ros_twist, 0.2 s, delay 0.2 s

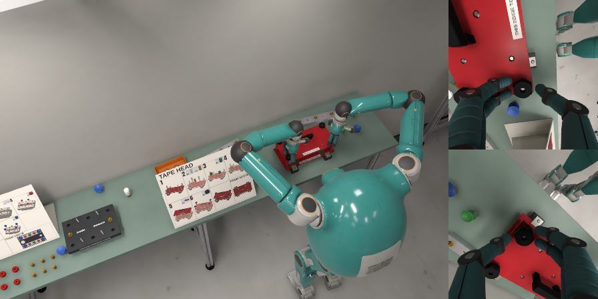R 392 -155 976, 0 0 -100, -68 73 0, 37, tips 0 -28 145, 12 27 147, -12 26 146. L 388 90 974, 2 1 -100, -98 22 -2, 38, tips 0 29 146, 12 -26 146, -12 -26 146. Base. Camera -490 720 2639, 52 -18 -83, -38 -93 -4

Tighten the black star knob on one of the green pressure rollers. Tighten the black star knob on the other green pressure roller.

right_twist: {linear: {x: 0.000, y: 0.003, z: 0.000}, angular: {x: 0.00, y: -0.02, z: 2.23}}
right_gripper: {position: 0.040}
right_thumb: {thumb_x: 0.000, thumb_y: 0.000, thumb_z: 0.000}
right_index: {index_x: 0.000, index_y: 0.000, index_z: 0.000}
right_middle: {middle_x: 0.000, middle_y: 0.000, middle_z: 0.000}
left_twist: {linear: {x: 0.000, y: -0.007, z: -0.001}, angular: {x: -0.04, y: -0.01, z: 2.20}}
left_gripper: {position: 0.040}
left_thumb: {thumb_x: 0.000, thumb_y: 0.000, thumb_z: 0.000}
left_index: {index_x: 0.000, index_y: 0.000, index_z: 0.000}
left_middle: {middle_x: 0.000, middle_y: 0.000, middle_z: 0.000}
cmd_vel: {linear: {x: 0.000, y: 0.000}, angular: {z: 0.00}}
